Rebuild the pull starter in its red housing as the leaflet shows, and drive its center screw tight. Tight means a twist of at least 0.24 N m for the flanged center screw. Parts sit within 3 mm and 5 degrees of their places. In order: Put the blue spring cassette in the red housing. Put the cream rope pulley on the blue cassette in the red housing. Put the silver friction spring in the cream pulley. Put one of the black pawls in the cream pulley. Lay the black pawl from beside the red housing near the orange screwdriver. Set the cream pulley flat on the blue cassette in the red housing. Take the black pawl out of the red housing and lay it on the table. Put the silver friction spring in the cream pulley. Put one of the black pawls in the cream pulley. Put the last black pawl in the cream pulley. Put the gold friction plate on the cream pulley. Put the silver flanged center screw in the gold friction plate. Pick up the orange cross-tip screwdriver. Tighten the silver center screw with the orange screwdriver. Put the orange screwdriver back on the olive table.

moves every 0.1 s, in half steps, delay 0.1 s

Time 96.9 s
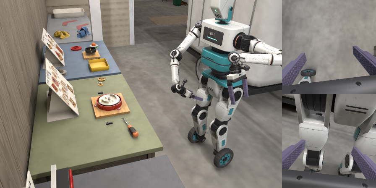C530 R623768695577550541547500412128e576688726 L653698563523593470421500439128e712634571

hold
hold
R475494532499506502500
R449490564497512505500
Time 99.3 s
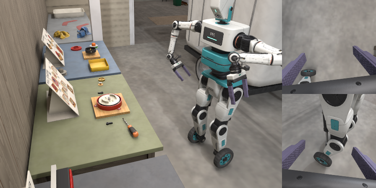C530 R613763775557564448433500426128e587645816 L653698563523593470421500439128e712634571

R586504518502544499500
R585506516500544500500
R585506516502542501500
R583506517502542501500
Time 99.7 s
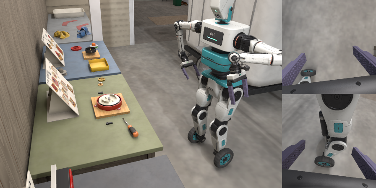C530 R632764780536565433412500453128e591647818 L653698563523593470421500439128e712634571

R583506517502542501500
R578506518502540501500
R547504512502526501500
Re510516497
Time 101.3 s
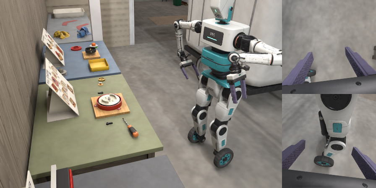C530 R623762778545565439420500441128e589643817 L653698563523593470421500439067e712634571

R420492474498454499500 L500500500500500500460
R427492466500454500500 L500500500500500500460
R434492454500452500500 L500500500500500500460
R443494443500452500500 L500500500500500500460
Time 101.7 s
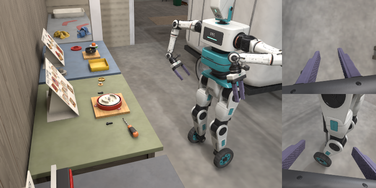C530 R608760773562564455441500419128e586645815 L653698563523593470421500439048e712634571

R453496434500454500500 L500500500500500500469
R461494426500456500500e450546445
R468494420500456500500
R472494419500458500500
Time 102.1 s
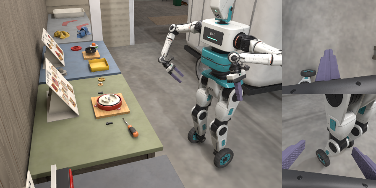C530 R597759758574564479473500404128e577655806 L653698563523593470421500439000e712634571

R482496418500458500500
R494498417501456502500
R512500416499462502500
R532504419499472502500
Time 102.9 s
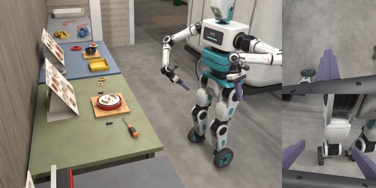C530 R603759723572567519526500404128e563672772 L653698563523593470421500439000e712634571

R538504465
R511502489498498501500
R500500500498500501500
hold
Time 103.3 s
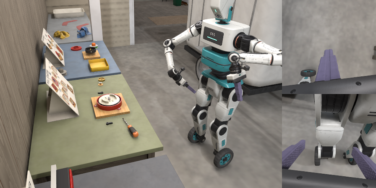C530 R611760715569568525534500406128e563676763 L653698563523593470421500439000e712634571

hold
R500502500
R500510500e495506497 L500510500e500510500
R500526500e495522497 L500528500e500528500
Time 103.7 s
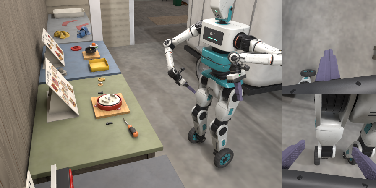C530 R611761715569568524534500406128e562677763 L653699563523593470420500439000e712634571

R499540498e498538499 L500540500e500540500
R500544500e500544500 L500544500e500542500
R500538500e501540502 L500538500e500542500
R500524500e499528502 L500524500e500530500
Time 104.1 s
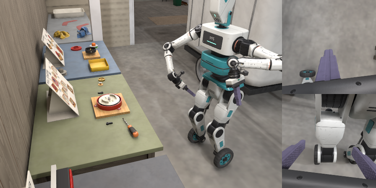C530 R611769715569568524534500406128e562683763 L653707563523593470421500439000e712641571

R500508500 L500510500
hold
hold
hold
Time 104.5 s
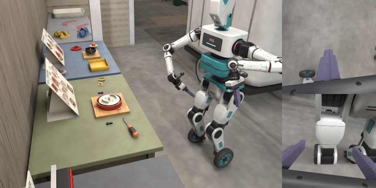C530 R611771715569568524534500406128e562687763 L653709563523593470421500439000e712645571

hold
R500498500 L500496500
R500486500e500486500 L500486500e502484499
R500470500e499468498 L500470500e502468499
R500460500e500460500 L500460500e500460500
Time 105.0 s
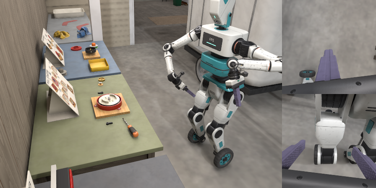C530 R611768715569568524534500406128e562686764 L653707563523593470420500439000e712644571

R500460500e500460500 L500460500e500460500
R500468500e501466498 L500468500e500464500
R500484500e501480498 L500484500e500478500
L500496500
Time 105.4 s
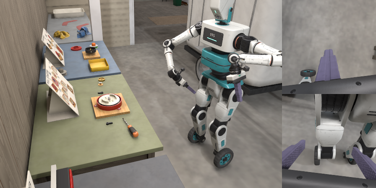C530 R611761715569568524534500406128e562677763 L653699563523593470421500439000e712635571

hold
hold
hold
R521480507499512504500
R540462516500524506500
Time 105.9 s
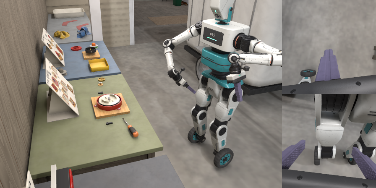C530 R611761715569568524534500406128e562676763 L653699563523593470421500439000e712634571

R545458521500528506500
R545460519498528509500
R544460517498526509500
R542460516500524506500
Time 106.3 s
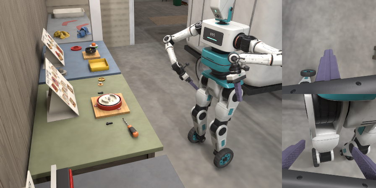C530 R620752719568573510514500401128e564670779 L653699563523593470421500439000e712634571

R527476509501516502500
R509492504
hold
hold
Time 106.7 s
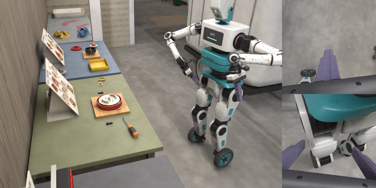C530 R626747721566575502502500400128e566666787 L653699563523593470421500439000e712634571

R481516484501490489460
R461530469502480479460
R452532461503478474460
R456532460503478474500
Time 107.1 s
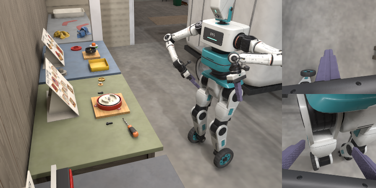C530 R622750718572569508510501400128e564670780 L653699563523593470421500439000e712634571

R467534463505478472500
R482536465506476469460
R509534473509476466460
R533530483513476465460
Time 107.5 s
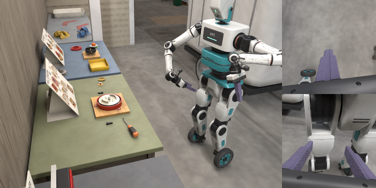C530 R615757710583550524527500404088e564681756 L653699563523593470421500439000e712634571

R539524490513480472460
R533518493509484479460
R530518496507486481474
R526514495508490485500
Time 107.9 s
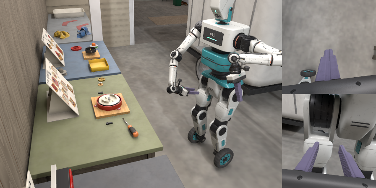C530 R622762706588527540542500409047e577692731 L653699563523593470421500439000e712634571

R514506496504494493500
hold
hold
hold
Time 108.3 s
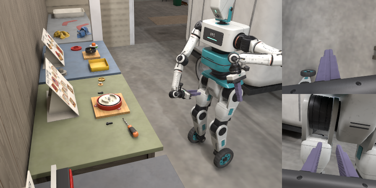C530 R626763706587518546546499411038e587695720 L653699563523593470421500439000e712634571

hold
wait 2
R504502501
R507502504
R510502506
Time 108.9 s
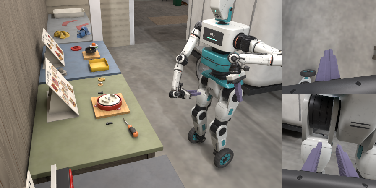C530 R626764706587519546546500411038e586695721 L653699563523593470421500439000e712634571

R510502506
R509502504
R509502504
R510502506
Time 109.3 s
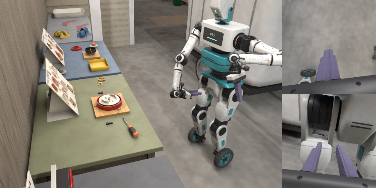C530 R628764707587519546547500411038e586695723 L653699563523593470421500439000e712634571

R510502506
R509504504
R509504504
R510502506
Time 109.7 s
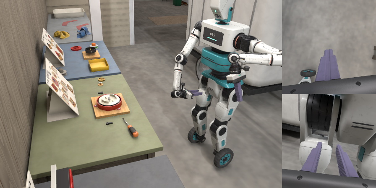C530 R630765708587519546546500411038e585696725 L653699563523593470421500439000e712634571

R508502506
R508502506
R510502506
R509502504
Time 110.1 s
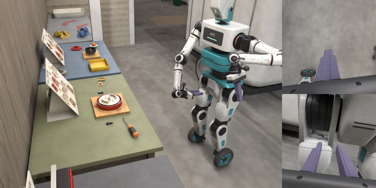C530 R632765709587519546547500412038e585696727 L653699563523593470421500439000e712634571

R509502504
R509502504
R510502506
R510502506
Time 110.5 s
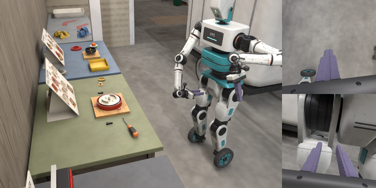C530 R634766710587519546547500411038e585697728 L653699563523593470421500439000e712634571

R509502504
R507502504
R508502506
R510502506
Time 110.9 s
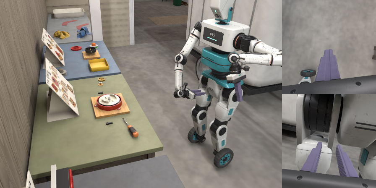C530 R636766711587519546547500411038e585697730 L653699563523593470421500439000e712634571

R510502506
R509502504
R509502504
R509502504
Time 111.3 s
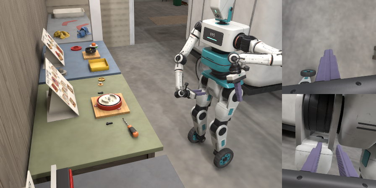C530 R639767712587519546547500411038e585698731 L653699563523593470421500439000e712634571

R509502504
R510502506
R510502506
R510502506
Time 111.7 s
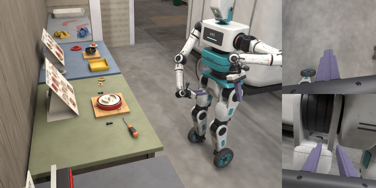C530 R641767713587519546547500411038e586698733 L653699563523593470421500439000e712634571

R509502504
R509502504
R510502506
R510502506
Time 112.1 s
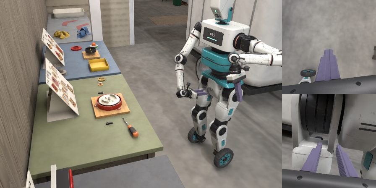C530 R643768715587519546546500411038e586699734 L653699563523593470421500439000e712634571

R507502504
R507502504
R510502506
R510504506
